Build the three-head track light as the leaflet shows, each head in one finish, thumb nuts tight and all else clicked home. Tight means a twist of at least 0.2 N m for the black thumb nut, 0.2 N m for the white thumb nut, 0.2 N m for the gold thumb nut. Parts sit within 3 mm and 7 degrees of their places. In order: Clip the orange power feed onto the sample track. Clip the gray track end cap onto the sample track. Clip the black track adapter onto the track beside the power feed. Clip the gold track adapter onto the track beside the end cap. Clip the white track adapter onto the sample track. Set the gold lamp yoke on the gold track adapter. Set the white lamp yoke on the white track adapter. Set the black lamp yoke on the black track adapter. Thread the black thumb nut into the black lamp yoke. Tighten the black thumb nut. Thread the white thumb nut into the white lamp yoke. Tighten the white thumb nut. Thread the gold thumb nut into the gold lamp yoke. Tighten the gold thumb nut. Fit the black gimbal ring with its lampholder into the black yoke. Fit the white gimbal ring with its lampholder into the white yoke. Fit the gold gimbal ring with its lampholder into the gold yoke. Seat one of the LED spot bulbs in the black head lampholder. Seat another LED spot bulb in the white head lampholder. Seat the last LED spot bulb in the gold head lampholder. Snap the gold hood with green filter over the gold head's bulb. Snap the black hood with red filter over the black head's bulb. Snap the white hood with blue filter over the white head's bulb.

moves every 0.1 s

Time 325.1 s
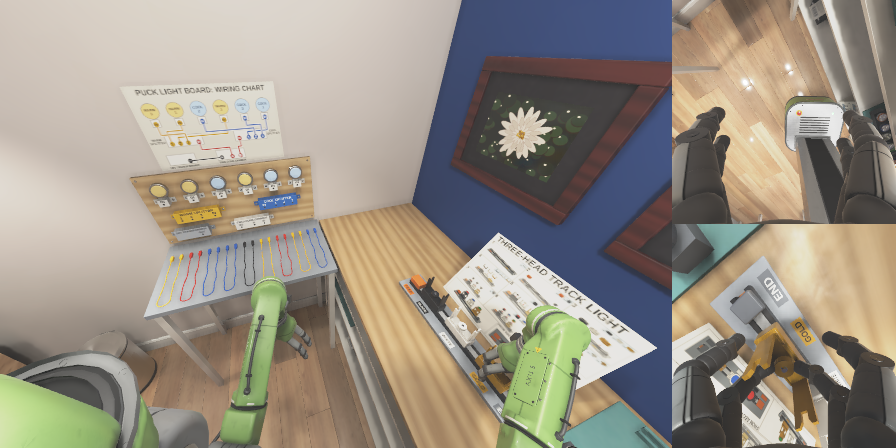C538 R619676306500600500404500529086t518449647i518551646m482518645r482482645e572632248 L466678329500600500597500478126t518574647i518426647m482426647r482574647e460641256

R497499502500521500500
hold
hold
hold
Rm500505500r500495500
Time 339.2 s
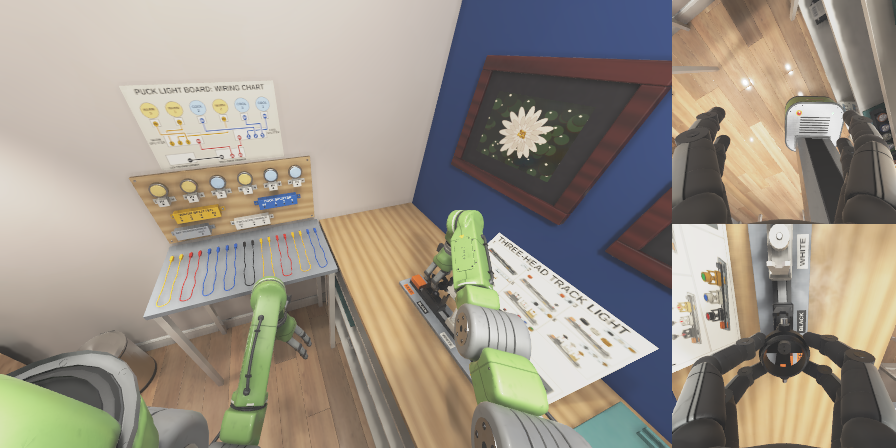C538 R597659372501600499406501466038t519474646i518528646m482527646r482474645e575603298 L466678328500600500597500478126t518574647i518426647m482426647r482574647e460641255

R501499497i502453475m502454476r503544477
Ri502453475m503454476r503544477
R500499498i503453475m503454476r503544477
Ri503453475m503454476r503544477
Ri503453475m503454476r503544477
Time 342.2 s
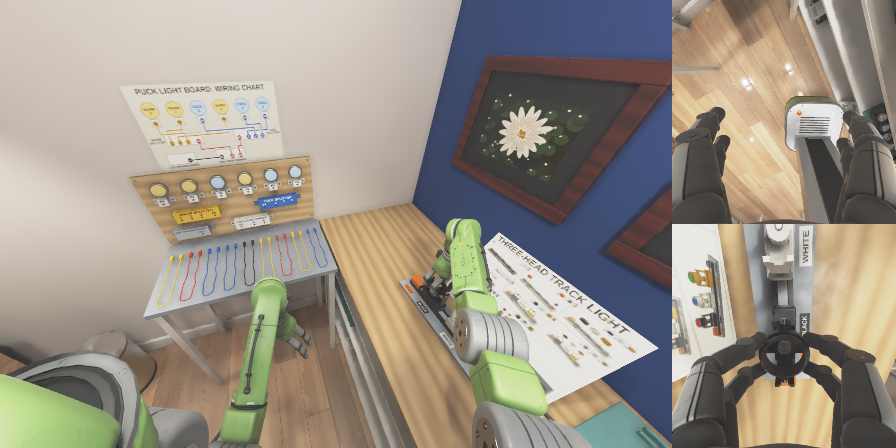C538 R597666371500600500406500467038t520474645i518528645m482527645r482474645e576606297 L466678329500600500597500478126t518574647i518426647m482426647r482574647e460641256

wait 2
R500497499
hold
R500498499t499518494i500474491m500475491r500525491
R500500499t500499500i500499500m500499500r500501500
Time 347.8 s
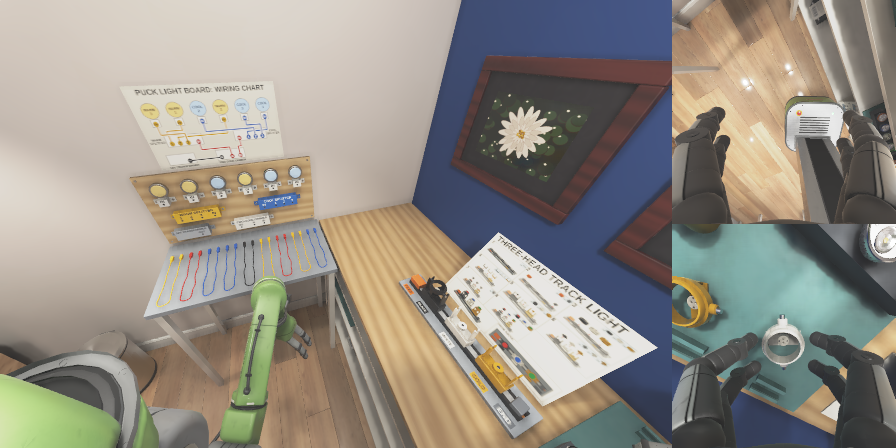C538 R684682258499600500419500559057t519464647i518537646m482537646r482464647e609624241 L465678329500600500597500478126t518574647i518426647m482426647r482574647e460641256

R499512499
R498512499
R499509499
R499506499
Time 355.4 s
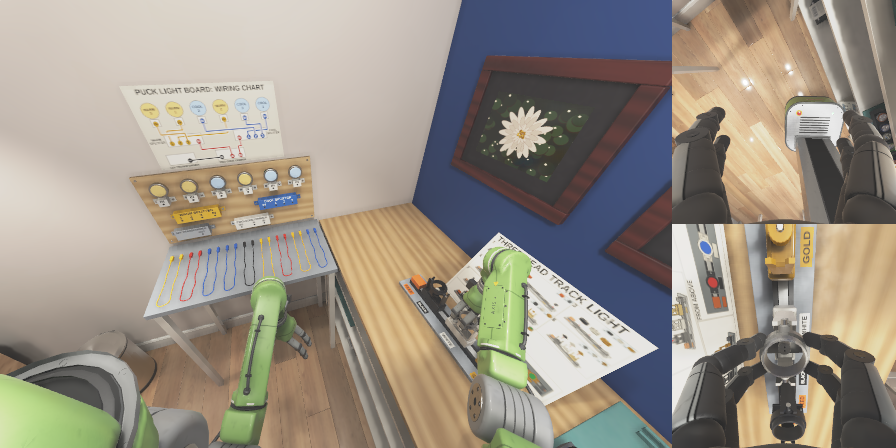C538 R609666341500600500406500466037t519474646i518528645m482528645r482474646e577622273 L466678328500600500597500478126t518574647i518426647m482426647r482574647e460641256

R499517498i502454475m502454476r502544477
R499519499t499532485i500455477m500455477r500545476
R499519499
R500514499
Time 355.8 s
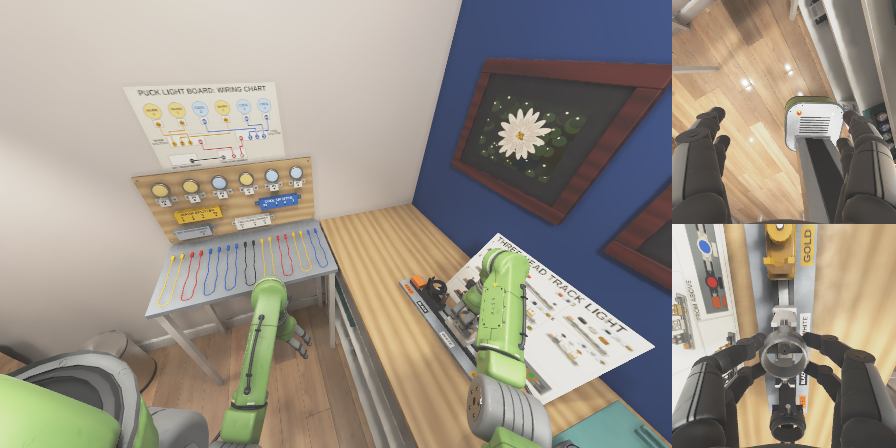C537 R610667343501600501406501466037t519474645i518528645m482528645r482473646e579623275 L466678329500600500597500478126t518574647i518426647m482426647r482574647e461641258

R500507499
R500502499
R499498499
R499497499
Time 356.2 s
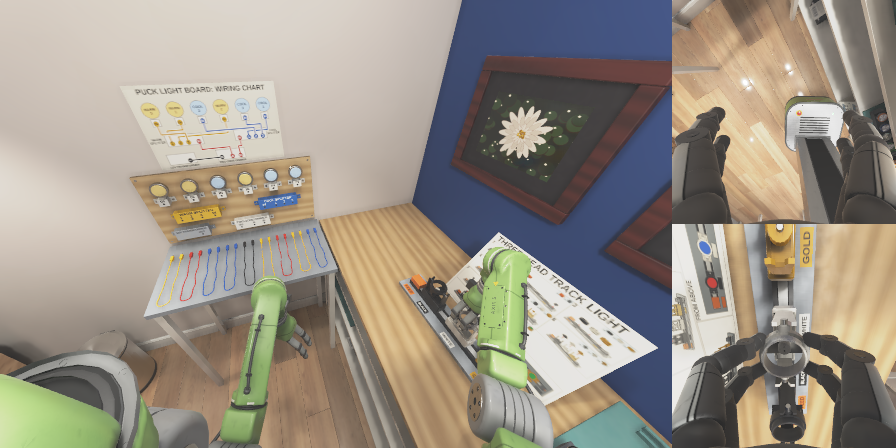C538 R609666341500600500406500466037t519474645i518528645m482528645r482473646e577622274 L466678329500600500597500478126t518574647i518426647m482426647r482574647e460641256

R499497499
hold
R499497499
hold
R499498499t500517494i500475492m500475492r500525491
R499499499t500499500i500499500m500499500r500501500
R499500499i500501500m500501500r500499500
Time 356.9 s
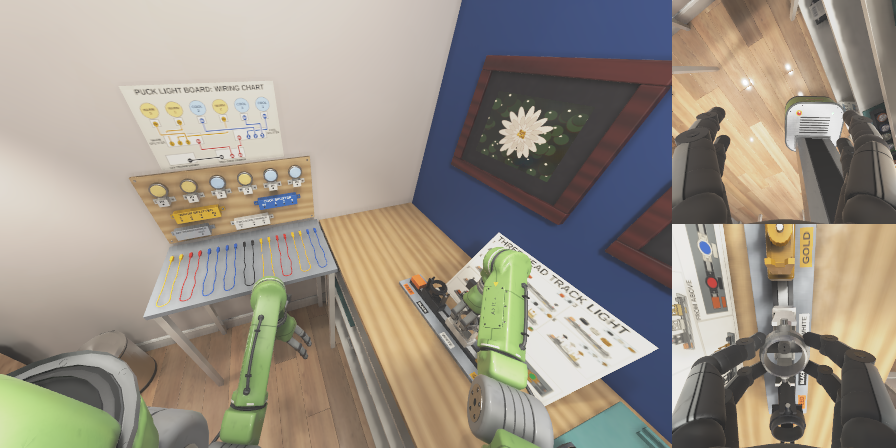C538 R609666341500600500406500466040t520473646i518529646m482529646r482472646e577622273 L465678328500600500597500478126t518574647i518426647m482426647r482574647e460641255

Rt500499500i500501500m500501500r500499500
Rt500499500i500501500m500501500r500499500
Rt500498500i500502500m500502500r500499500
R500494499t499493500i500507500m500507500r500493500
R500482498t499491500i500508500m500508500r500492500
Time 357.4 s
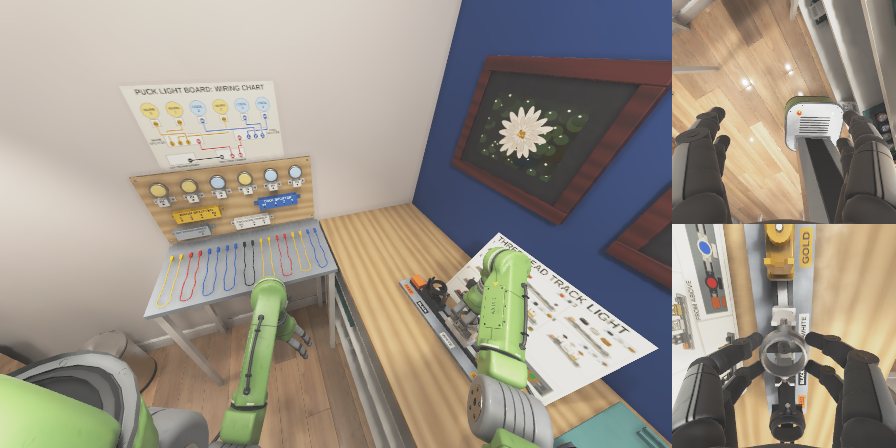C538 R609665341500600500406500466048t519468646i518533646m482533646r482468646e577622273 L466678328500600500597500478126t518574647i518426647m482426647r482574647e460641255

R502474495t499494500i500505500m500504500
R506472490500499500500t500498501i500501501m500501501r500498501
R514479480500498500500
R525487469500498500500r500501500
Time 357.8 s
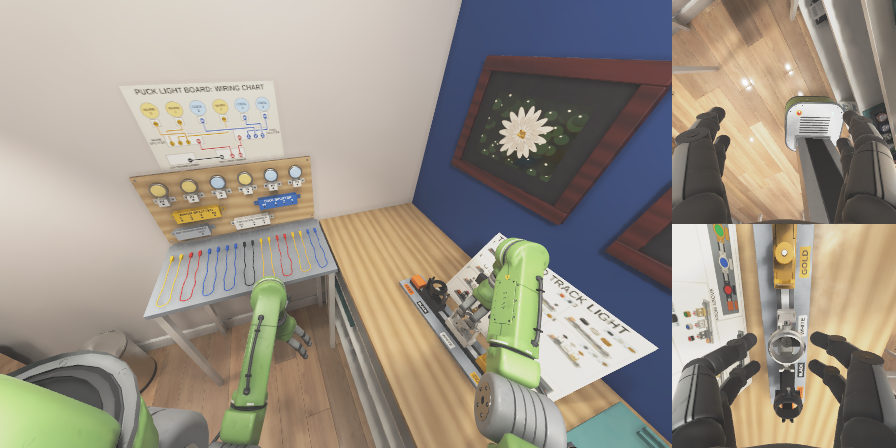C538 R612655337500600501406500465059t519463647i518537647m482537647r482463647e578616271 L466678328500600500597500478126t518574647i518426647m482426647r482574647e460641255

R532495460499497501500
R535497456499497501500
R536499454499496500500
R536499454499496499500
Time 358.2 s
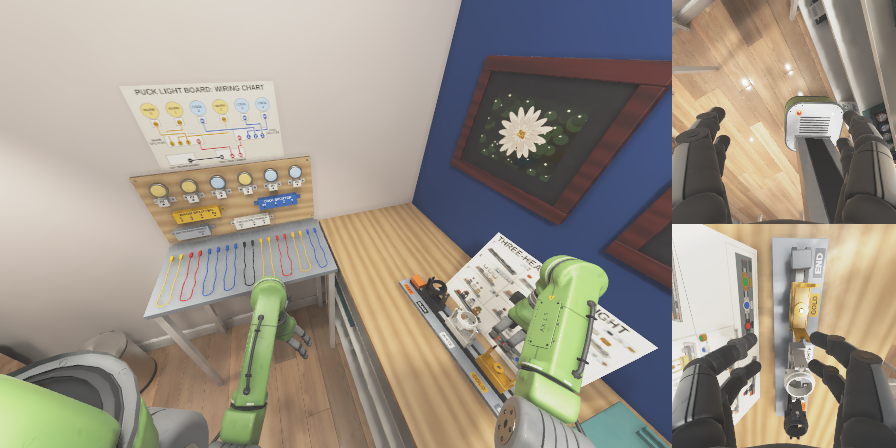C538 R626654320499600500408499460058t519463647i518537647m482537647r482464647e582615261 L465678328500600500597500478126t518574647i518426647m482426647r482574647e460641256

R536499455499496499500
R535499455499496500500
R535499455500496500500
R535499454500496499500
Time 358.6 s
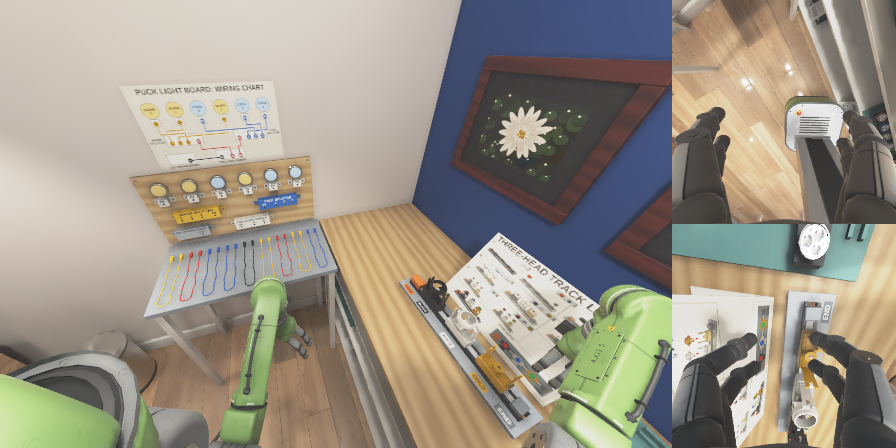C538 R641653301499600501411499455058t519463647i518537647m482537647r482464647e586614253 L466678329500600500597500478126t518574647i518426647m482426647r482574647e460641256

R536499454499496499500
R535500455499495500500
R535504456500495500500
R534510456500496499500
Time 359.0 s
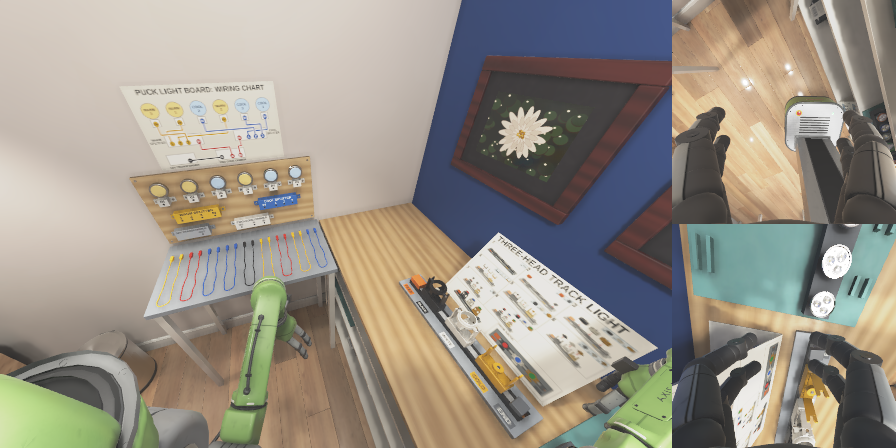C538 R656654282499600500414499449058t519463647i518537647m482537647r482464647e592613247 L465678329500600500597500478126t518574647i518426647m482426647r482574647e460641256

R534513456499496499500
R533516457499496499500
R533517457500496499500
R533518457500496499500
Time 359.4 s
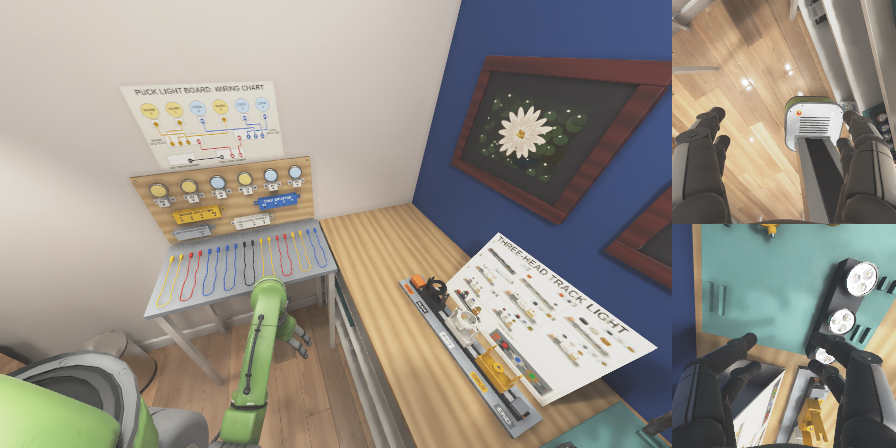C538 R671661264498600500417499444058t519463647i518537647m482537647r482464647e600614242 L465678329500600500597500478126t518574647i518426647m482426647r482574647e460641256

R533517457500496498500
R533517458500496498500
R532517458500496499500
R532517459500497499500
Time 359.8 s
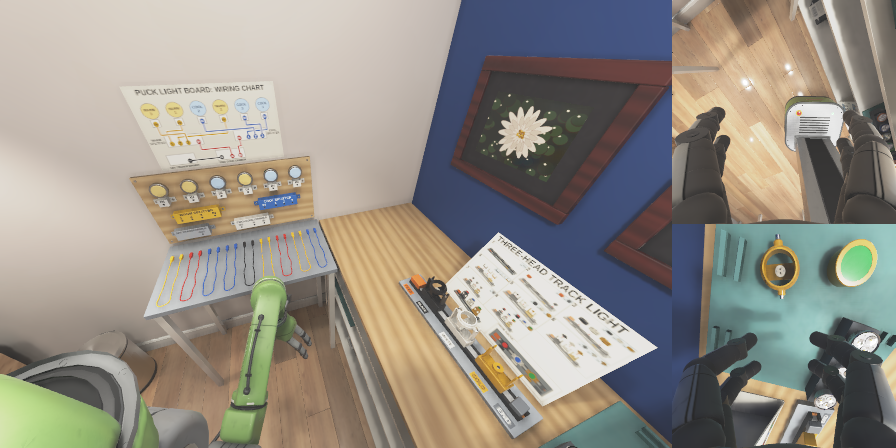C538 R685669246498600500421499439058t519463647i518537647m482537647r482464647e610613236 L465678329500600500597500478126t518574647i518426647m482426647r482574647e460641256

R530516462500497498500
R525514468
R519512475499499498500
R514510482499499498500
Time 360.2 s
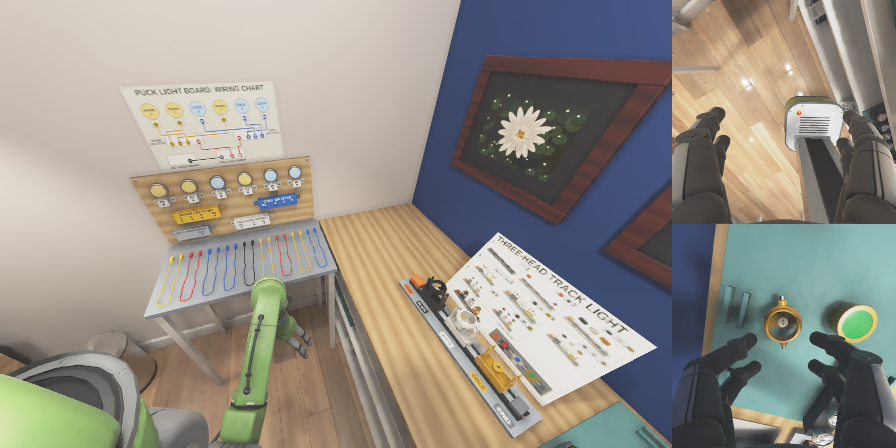C538 R696676232499600500423499436058t519463647i518537647m482537647r482464647e619610230 L465678329500600500597500478126t518574647i518426647m482426647r482574647e459641256

R508507489500499499500
hold
hold
hold
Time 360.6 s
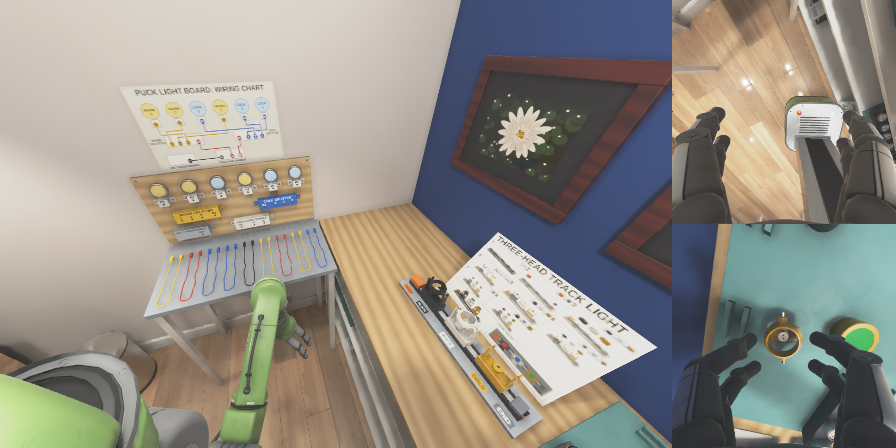C538 R698678229499600500423499436058t519463647i518537647m482537647r482464647e622609229 L465678329500600500597500478126t518574647i518426647m482426647r482574647e460641256

hold
hold
hold
R498499500
hold
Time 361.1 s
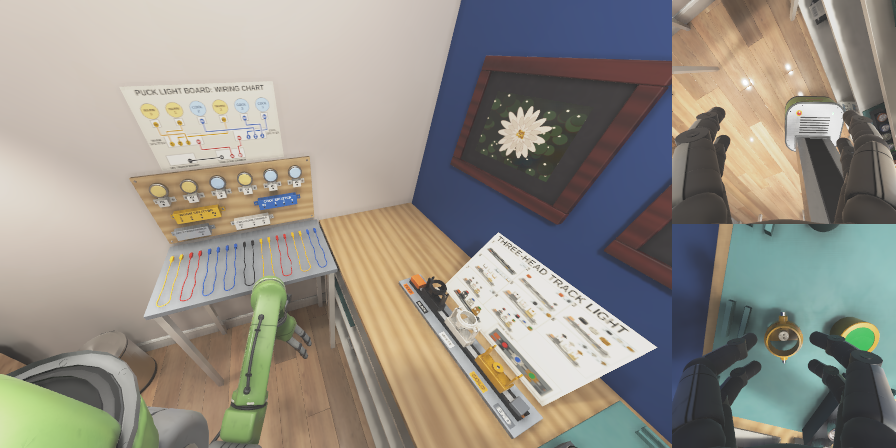C538 R698678230499600500423500436058t519463647i518537647m482537647r482464647e622610229 L465678329500600500597500478126t518574647i518426647m482426647r482574647e460641256

hold
hold
R499505500500500499500
R499511500
R499514499
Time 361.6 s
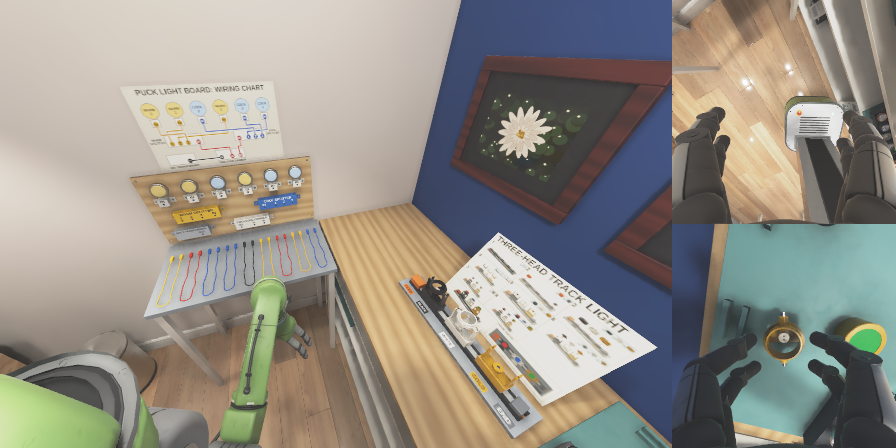C538 R698681230500600500423500436058t519463647i518537647m482537647r482464647e621611229 L465678329500600500597500478126t518574647i518426647m482426647r482574647e460641256

R500512499
R499512499
R499511499
R499509499
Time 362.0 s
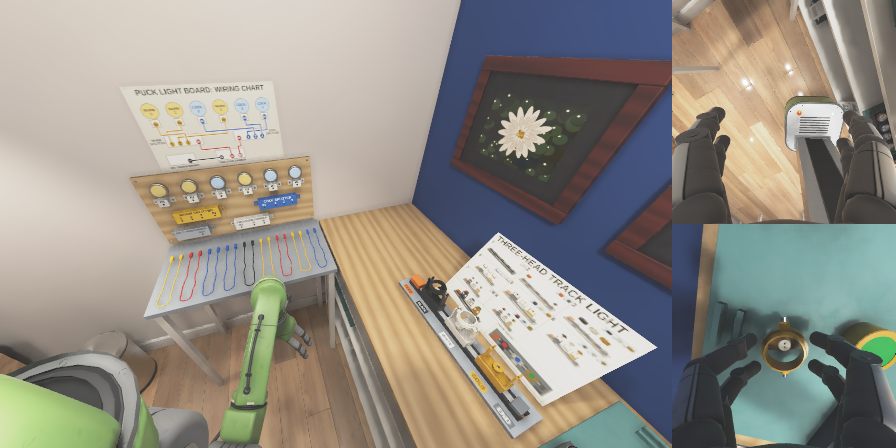C538 R698686230500600500423500436058t519463647i518537647m482537647r482464647e622612229 L465678329500600500597500478126t518574647i518426647m482426647r482574647e460641256

R498506499
R499502500
hold
R499499499
hold
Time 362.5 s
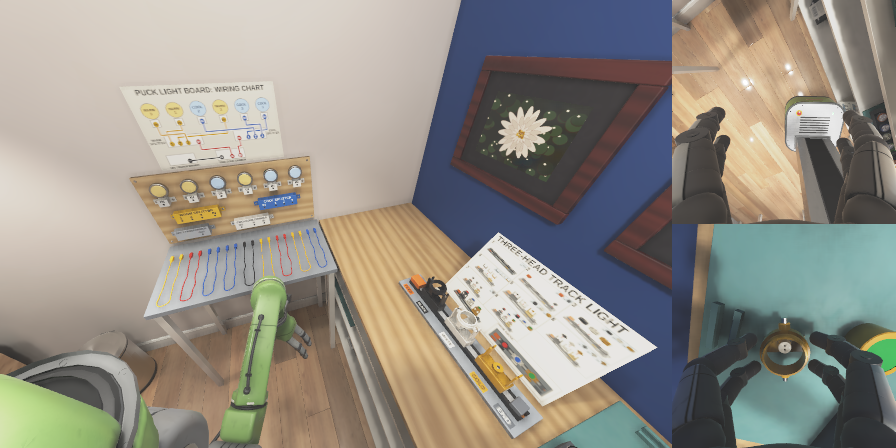C538 R699688230500600500423500436058t519463647i518537647m482537647r482464647e622612229 L465678329500600500597500478126t518574647i518426647m482426647r482574647e460641256

hold
hold
Rt500505500i500495500m500495500r500505500
hold
Rt500505500i500495500m500495500r500505500
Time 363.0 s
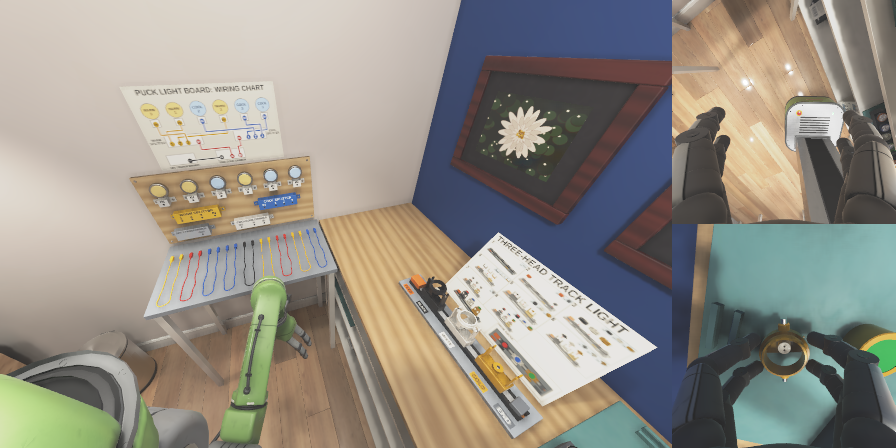C538 R699688230500600500423500436050t519467647i518533647m482533647r482467647e622613229 L465678329500600500597500478126t518574647i518426647m482426647r482574647e460641256

Rt500505500i500494500m500494500r500505500
Rt500506500i500494500m500494500r500505500
Rt500506500i500494500m500494500r500505500
Rt500507498i500490497m500490497r500509498
Rt500520493i500471489m500471489r500528490
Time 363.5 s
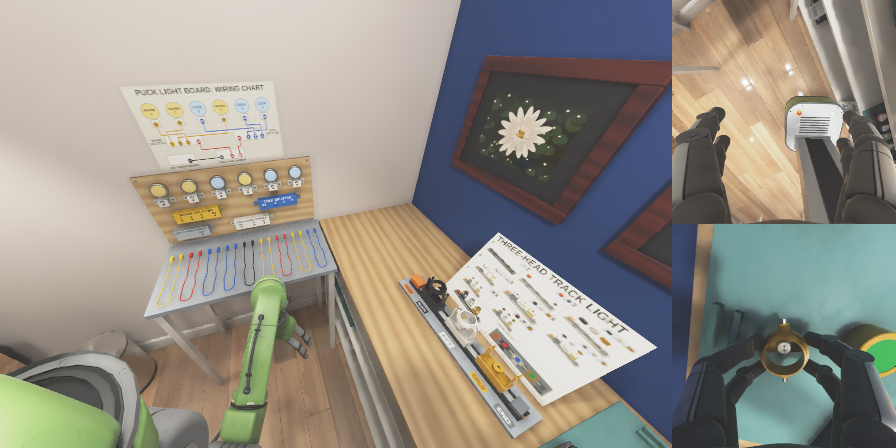C538 R699688230500600500423500436042t519471647i518530647m482529647r482471647e622613229 L465678329500600500597500478126t518574647i518426647m482426647r482574647e460641256

Rt499532486i500455477m500456478r500544478
Rt499535483i500453474m500453474r500547474
Rt499534484m500454475r500546475
hold
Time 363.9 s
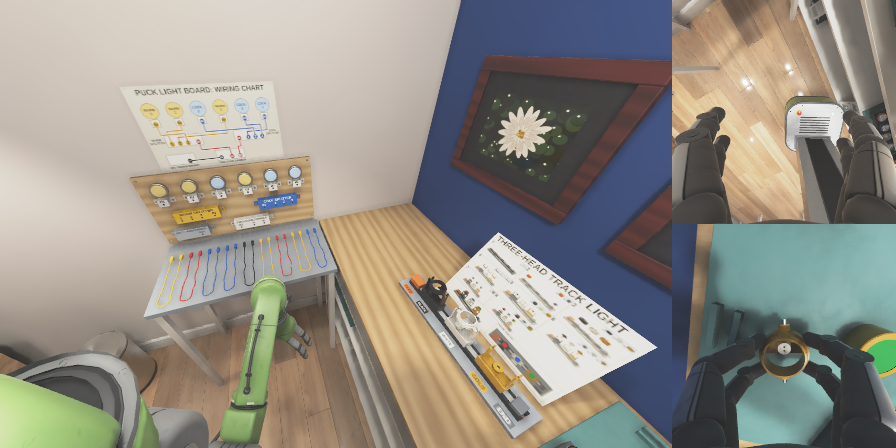C538 R698688230500600500423500436038t520474646i518528646m482527646r482473645e622613229 L465678329500600500597500478126t518574647i518426647m482426647r482574647e460641256

Rr500545476
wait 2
R498489501
R496479502500501500500
R492474507500502500500
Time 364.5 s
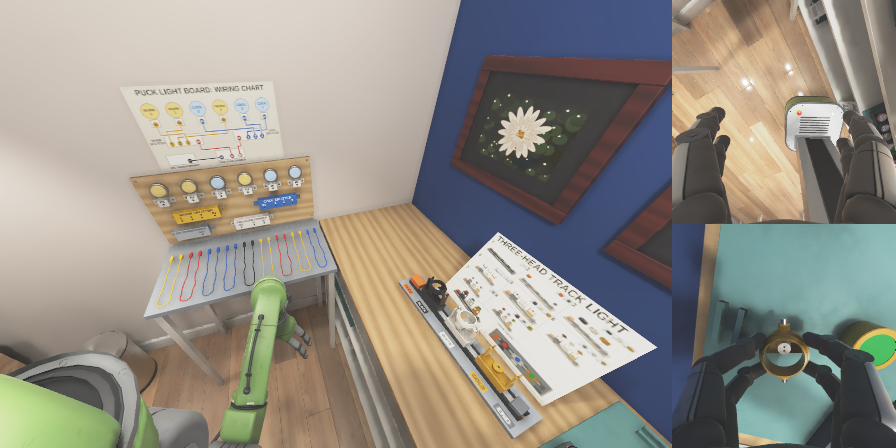C538 R698684230500600500423500436038t520474646i518528646m482527646r482473646e621612230 L465678329500600500597501478126t518574647i518426647m482426647r482574647e459641256

R486474514500502500500
R477477525500503500500
R469480534500504501500
R464483538500504501500
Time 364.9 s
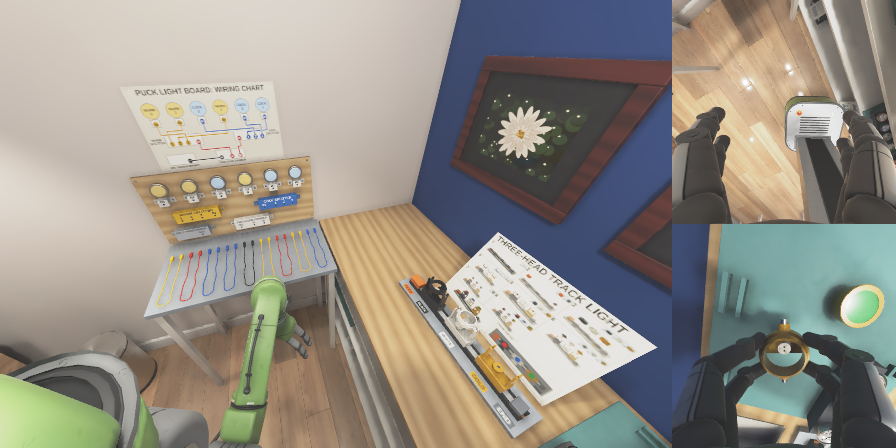C538 R690674240501600500420501440038t520474646i518528646m482527646r482473646e612615234 L465678329499600500597501478126t518574647i518426647m482426647r482574647e460641256

R464483540500505501500
R464484540500505501500
R464484540500505501500
R464484540501506501500
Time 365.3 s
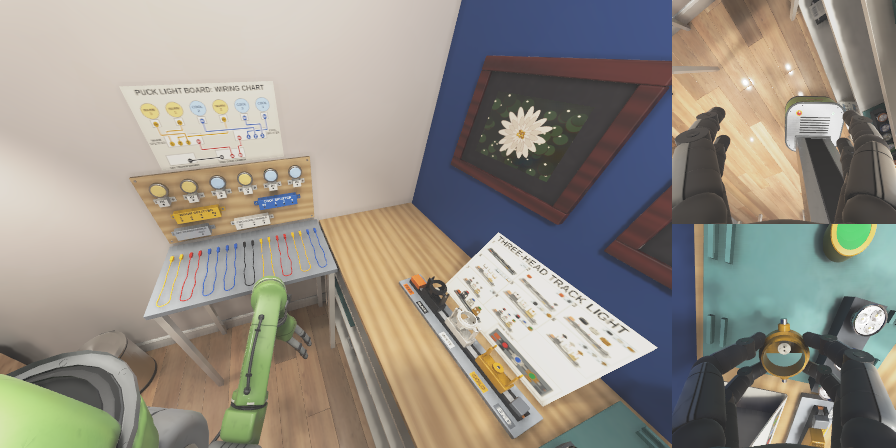C538 R675667257502600499416501445038t520474646i518528646m482527646r482473646e600618239 L465678329499600500597501478126t518574647i518426647m482426647r482574647e460641256

R464483540501506501500
R464483540500506501500
R464484540500505501500
R463484540500505501500
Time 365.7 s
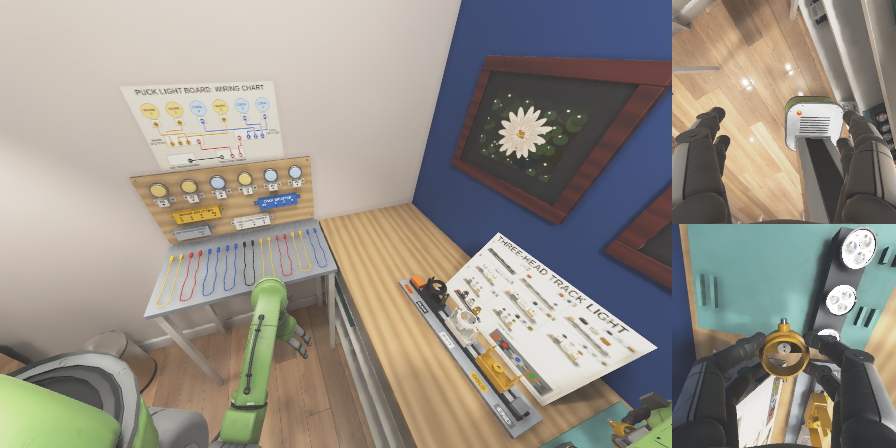C538 R661661273502600500412502453038t520474646i518528646m482527646r482473646e592618244 L465678329499600500597501478126t518574647i518426647m482426647r482574647e460641256

R463484540500506501500
R464483540500506501500
R464484540500505501500
R465487539501504501500
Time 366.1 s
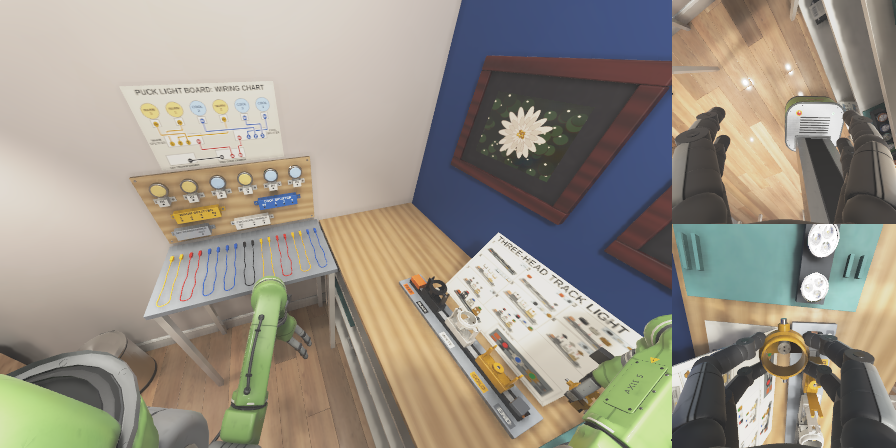C538 R646654290502600499408501460038t520474646i518528646m482527646r482473646e585616249 L466678329500600500597501478126t518574647i518426647m482426647r482574647e460641256

R466491537501504501500
R470495533500504501500
R474499528500503501500
R480502521
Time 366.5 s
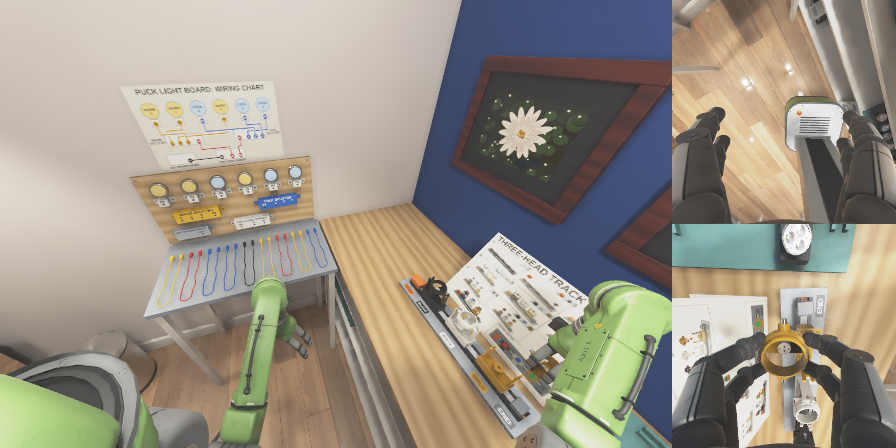C538 R634652305501600499406501465038t520474646i518528646m482527646r482473646e582615254 L466678329500600500597500478126t518574647i518426647m482426647r482574647e460641256

R486503514501501500500
R492501507
R497500502
hold
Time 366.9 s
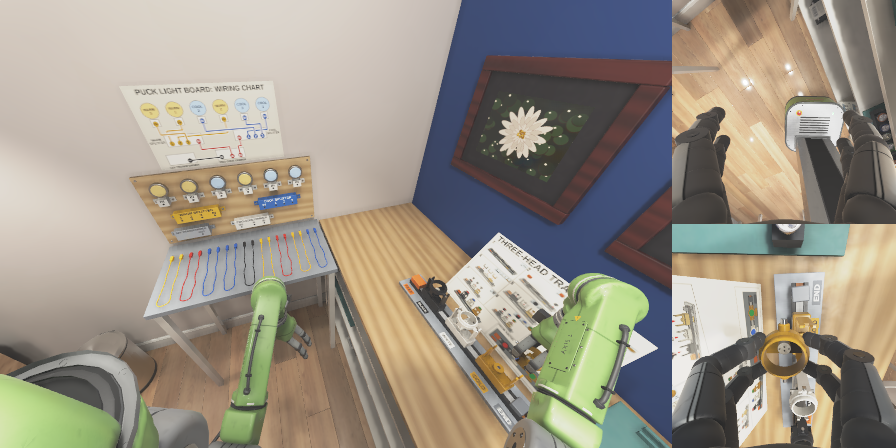C538 R630653309501600500406501466038t520474646i518528646m482527646r482473646e581616256 L466678328500600500597500478126t518574647i518426647m482426647r482574647e460641256

hold
hold
hold
B500504500
B499514501
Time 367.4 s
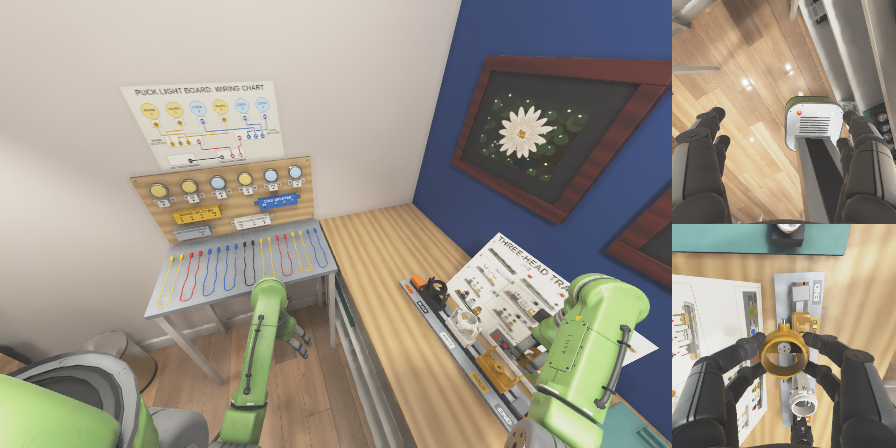C538 R630653309501600500406501466038t520474646i518528646m482527646r482473646e580617256 L465678329499600500597501478126t518574647i518426647m482426647r482574647e460641256

B498525501
B498528501
B499519501
Ri501453475m501454475r501545476
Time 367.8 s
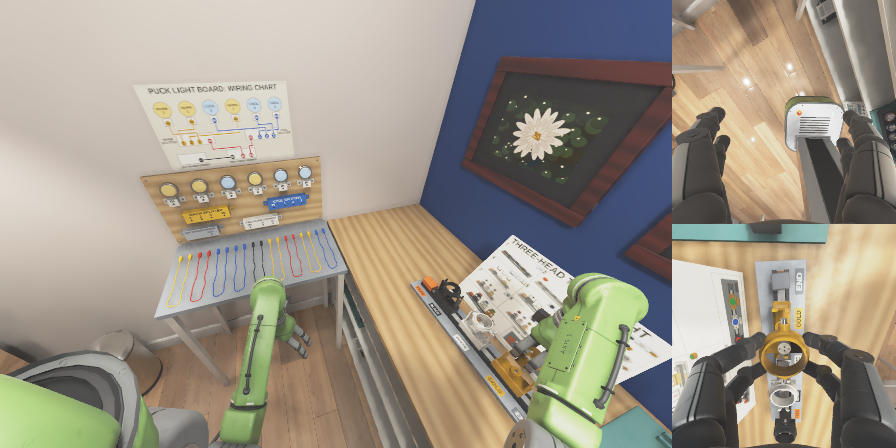C538 R631652309502600500406502466038t520474646i518528646m482527646r482473646e584616255 L467679328501600500597499478126t518574647i518426647m482426647r482574647e464641255

Ri501453475m501454475r501545476
Ri501453475m501454475r501545476
Ri501453475m501454475r501545476
Ri501453475m501454475r501545476
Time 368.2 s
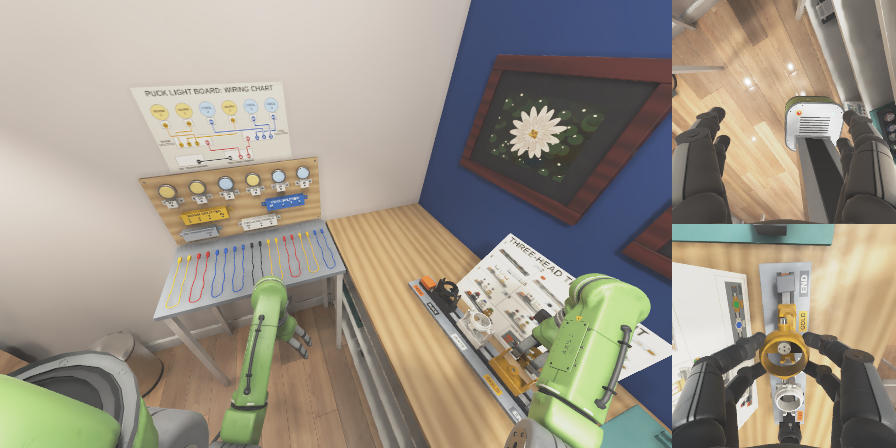C538 R629654309500600500406500466038t520474646i518528646m482527646r482473646e578617256 L464678329499600500597501478126t518574647i518426647m482426647r482574647e458641256

Ri501453475m501454475r501545476
Ri501453475m501454475r501545476
Ri501453475m501454475r501545476
Ri501453475m501454475r501545476
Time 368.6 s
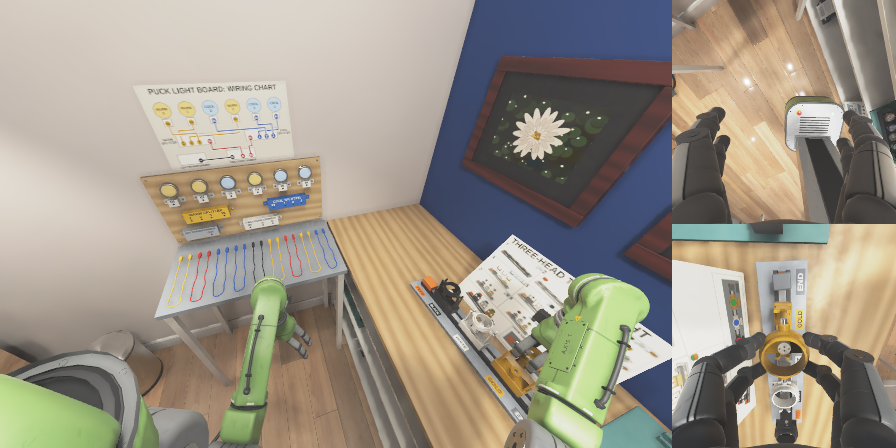C538 R631652309501600500406501466038t520474646i518528646m482527646r482473646e582617255 L466678328500600500597500478126t518574647i518426647m482426647r482574647e461641256

Ri502453475m502454475r502545476
R502502499i502453475m502454475r502545476
R500507498i502453475m502454476r502545476
R499513498i502453475m502454476r502545476e500506499
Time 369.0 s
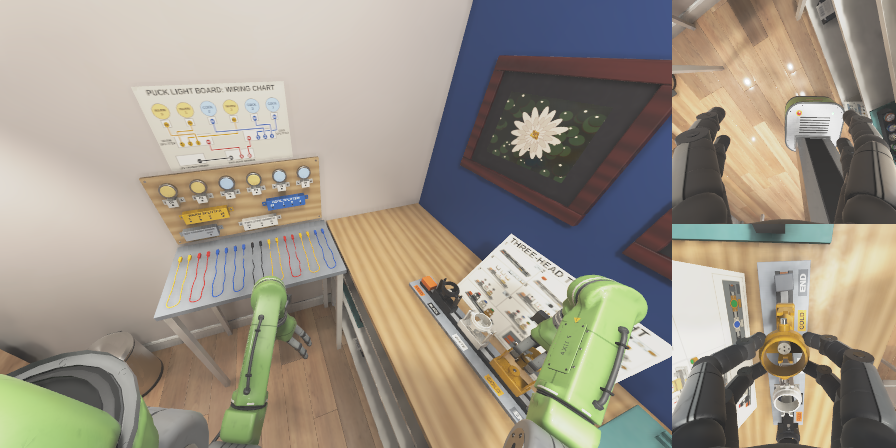C538 R630655309501600500406501466038t520474646i518528646m482527646r482473646e580618256 L465678329500600500597501478126t518574647i518426647m482426647r482574647e460641256

R499515498500500501500i502453475m502454475r502545476e499504498
R500513499i502453475m502454475r502545476e500504499
Ri502453475m502454475r502545476
Ri502453475m502454476r502545476
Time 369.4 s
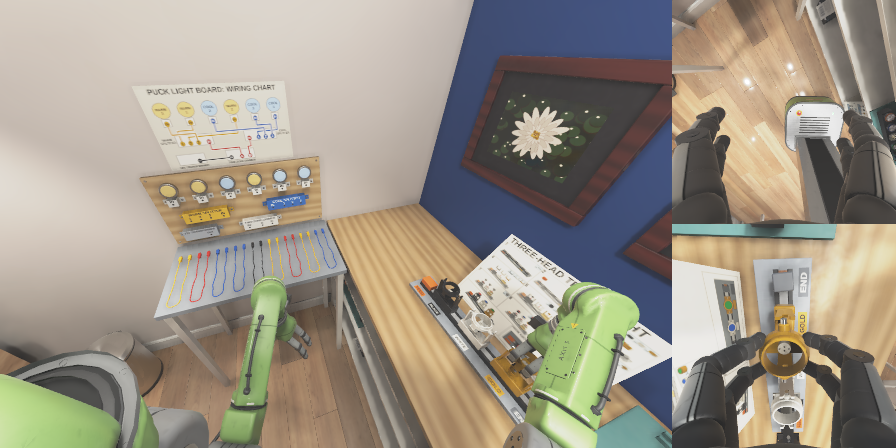C538 R631660309500600500406500466038t520474646i518528646m482527646r482473646e581619255 L466678329500600500597500478126t518574647i518426647m482426647r482574647e460641256

R500499499i502453475m502454476r502545476
Ri502453475m502454475r502545476
Ri502453475m502454475r502545476
R498501499500501499500i502453475m502454475r502545476
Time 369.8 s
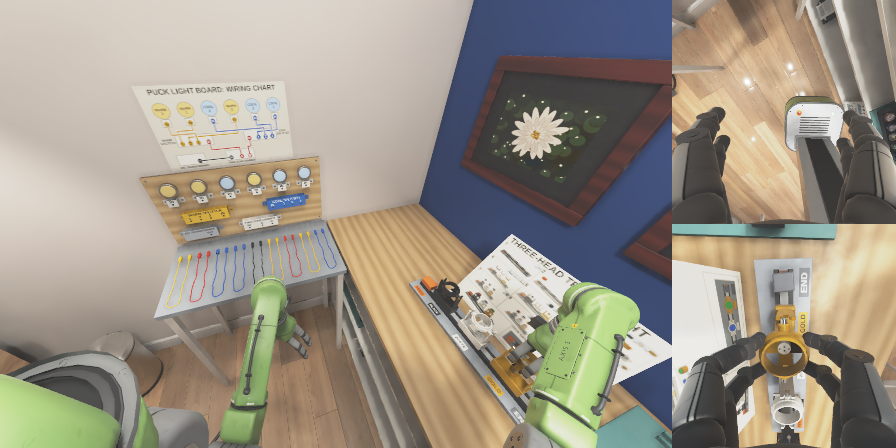C538 R631660309500600500406500466038t520474646i518528646m482527646r482473646e581619255 L466678329500600500597500478126t518574647i518426647m482426647r482574647e460641256

R497505499i502453475m502454476r502545476
R498509499i502453475m502454476r502545476
R499509499i502453474m502454475r502545476
R500505499i502453475m502454475r502545476
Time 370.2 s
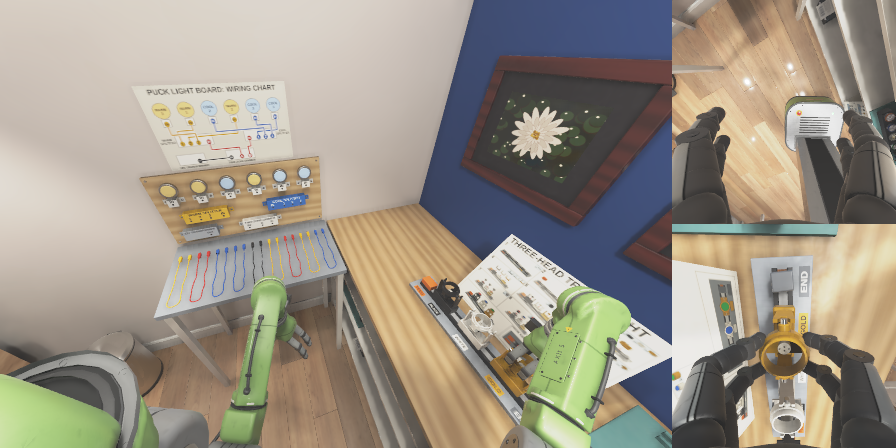C538 R630663309501600499406500466038t520474646i518528646m482527646r482473646e580622254 L465678329500600500597500478126t518574647i518426647m482426647r482574647e460641256

Ri502453475m502454475r502545476
Ri502453475m502454476r502545476
R499499499i502453475m502454476r502545476
R499500499i502453475m502454476r502545476
R499505499i502453474m502454475r502545476
R499510499i502453474m502454475r502545476
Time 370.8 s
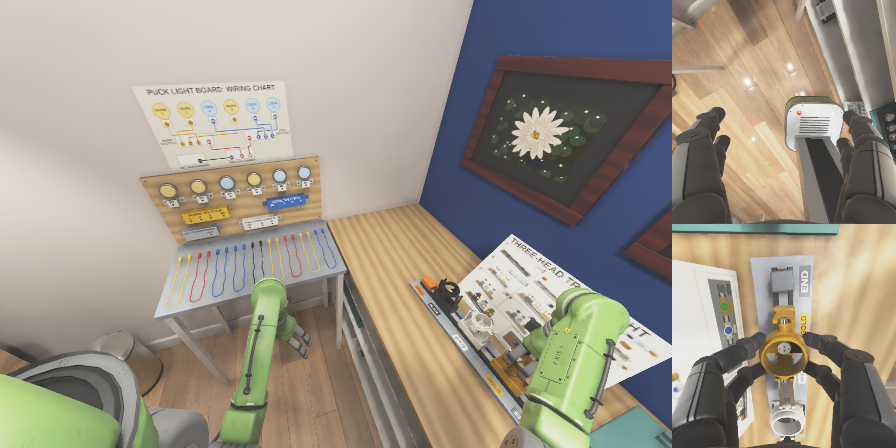C538 R630664309501600500406501466038t520474646i518528646m482527646r482473646e580623254 L466678329500600500597500478126t518574647i518426647m482426647r482574647e460641256

R499512499i502453475m502454476r502545476
R500511500i502453475m502454476r502545476
R499516499t498532485i502453475m502454476r502545476
R499519499
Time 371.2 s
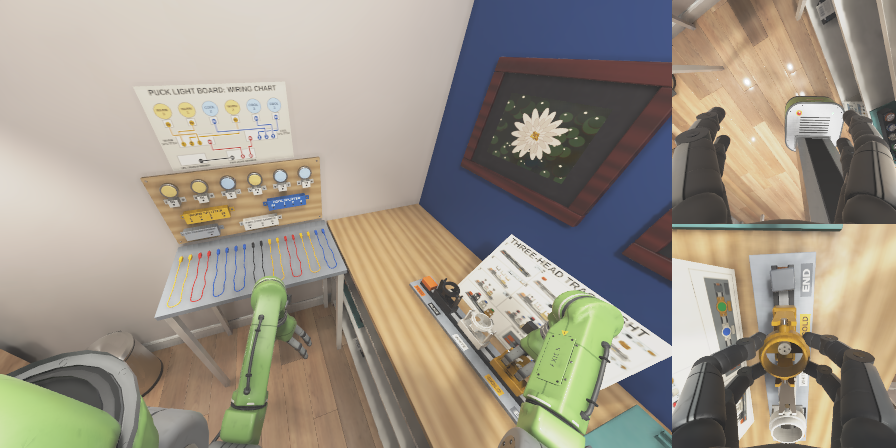C538 R631667310502600500406502467038t520474645i518528646m482527646r482474645e581625255 L466678329500600500597500478126t518574647i518426647m482426647r482574647e461641257

R500519499
R500517499
R500510499
R500504499
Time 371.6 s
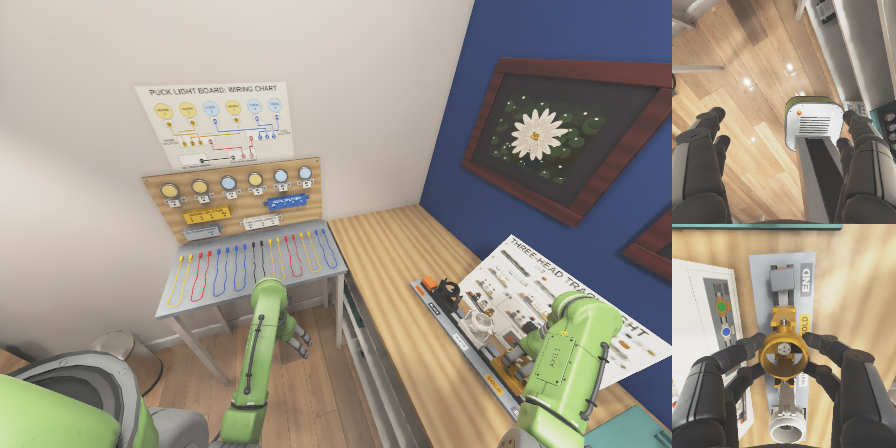C538 R632667310502600500406502467038t519473645i518527645m482527645r482473645e581625255 L466678329500600500597500478126t518574647i518426647m482426647r482574647e461641257

R500500499499500501500
R500497499
hold
hold
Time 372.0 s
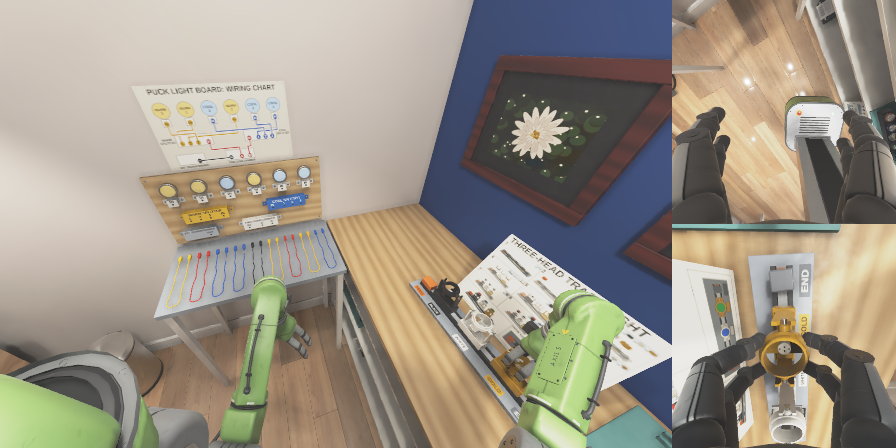C538 R630666309500600499406500467038t519474645i518528646m482527646r482473645e580623254 L465678329500600500597500478126t518574647i518426647m482426647r482574647e460641256

Rt499531486i500455477m500456477r500543478
R500499499t500516495i500476492m500476492r500523492
R500500499t500499500i500500501m500500501r500501500
Ri500501500m500501500r500499500
R499501499t499499500m500501500r500499500
Rt500499500i500501500m500501500r500499500
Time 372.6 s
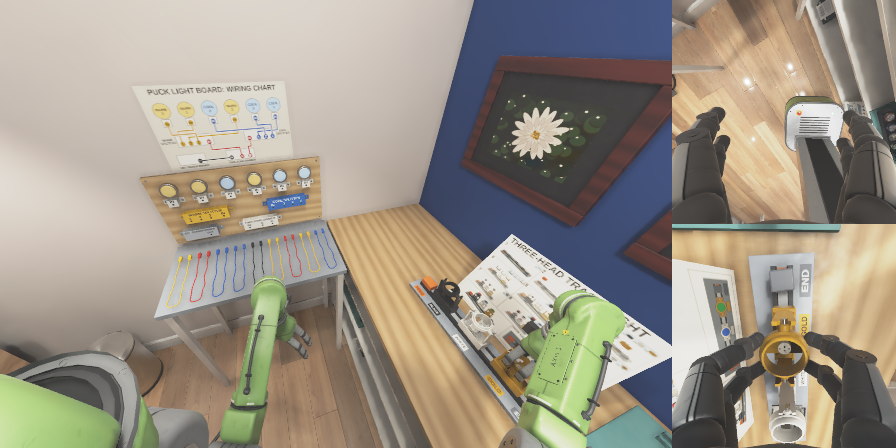C538 R631666309501600500406500467043t519471646i518530646m482530646r482471646e580624254 L466678329500600500597500478126t518574647i518426647m482426647r482574647e460641256

R500499499t500497500i500502500m500502500r500498500
R500489499t500497500i500503500m500502500r500498500
R500478498r500498500
R502472492i500501500m500501500
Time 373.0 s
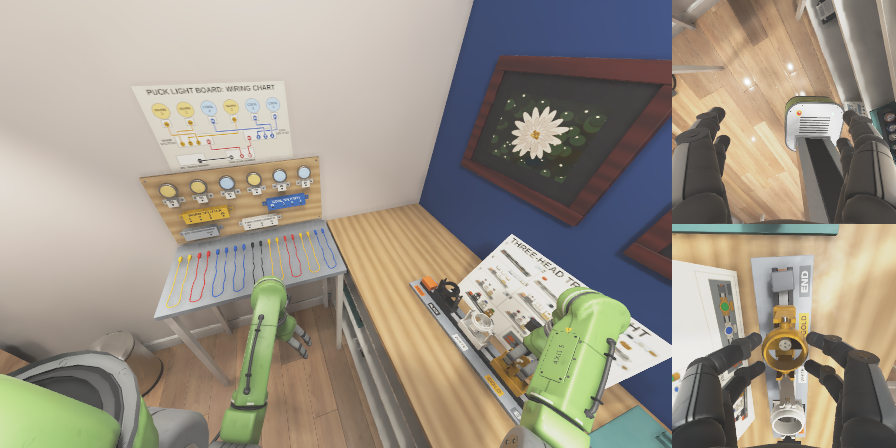C538 R630662308501600500406501467049t519468646i518533646m482532646r482469646e580621254 L465678329500600500597500478126t518574647i518426647m482426647r482574647e460640256

R505474485m500501500r500498500
R511483472t499499500m500501500
R517491460500501500500t499499501r500498501
R521498452t499499501i500501500m500501500
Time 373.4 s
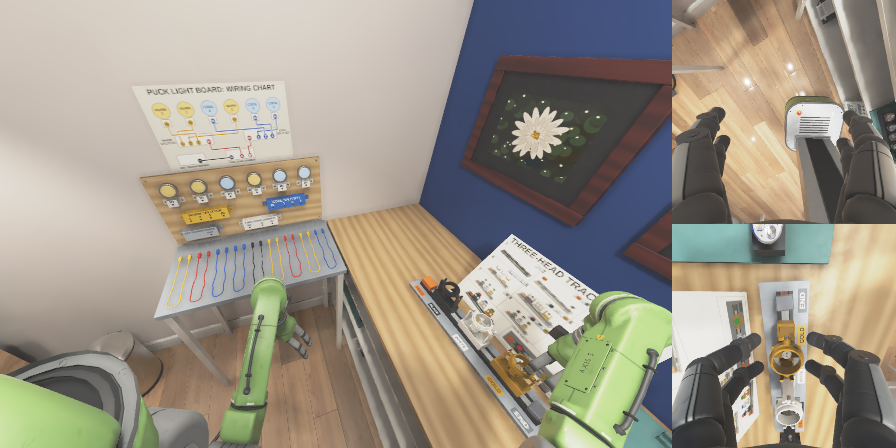C538 R635655298501600500406501467050t519467646i518533646m482533646r482467646e580617249 L466678328500600500597500478126t518574647i518426647m482426647r482574647e460640256

R522502449499501500500
R522509450499501501500t500499500
R521515451500502500500
R521520452
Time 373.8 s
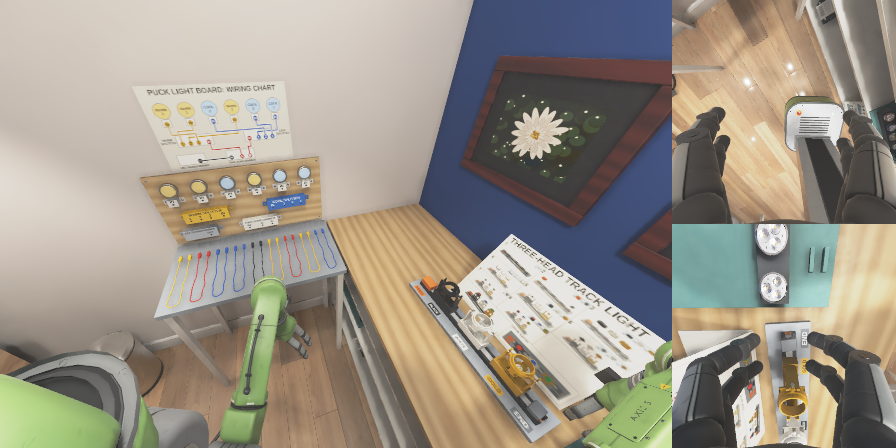C538 R645658277500600500405500469052t518466647i518534646m482534646r482466647e580618242 L466678329500600500597500478126t518574647i518426647m482426647r482574647e460641256

R520521452
R520520453499501500500
R519520455
R516518461
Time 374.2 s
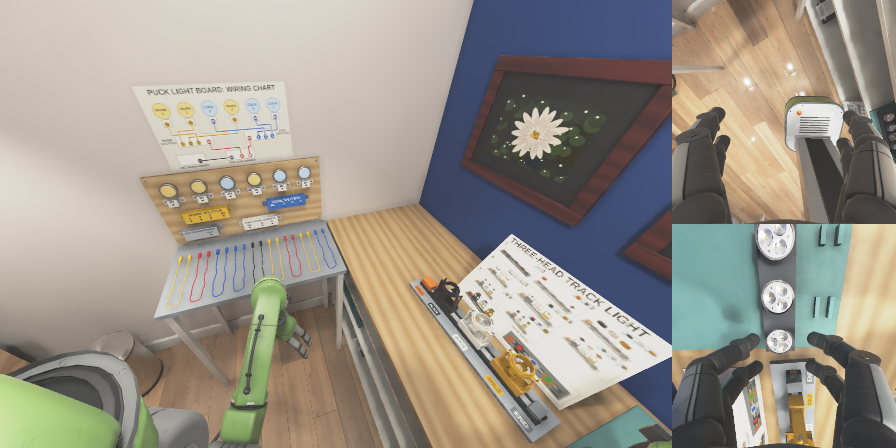C538 R653667258499600500405500470052t518466647i518534646m482534646r482466647e582622236 L466678329500600500597500478126t518574647i518426647m482426647r482574647e460641256

R513516468500501499500
R510513477
R507510484
R502506491
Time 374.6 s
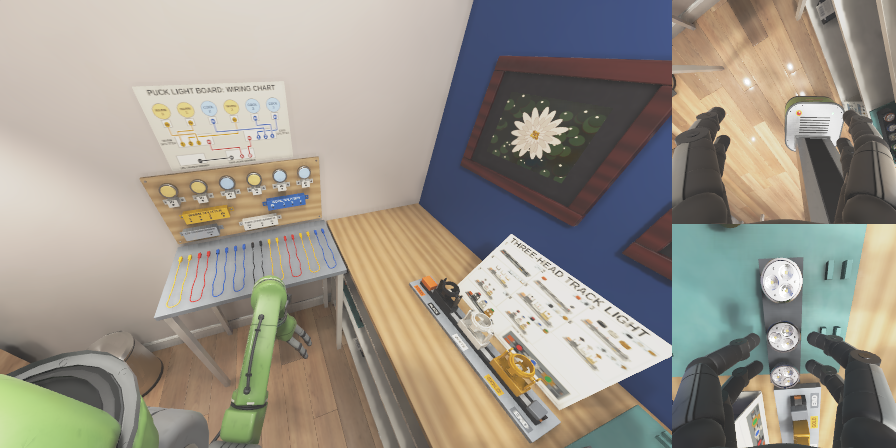C538 R658673248500600501404500471052t518466647i518534646m482534646r482466647e584625234 L465678329500600500597500478126t518574647i518426647m482426647r482574647e460641256

hold
R499499499
hold
R499500499
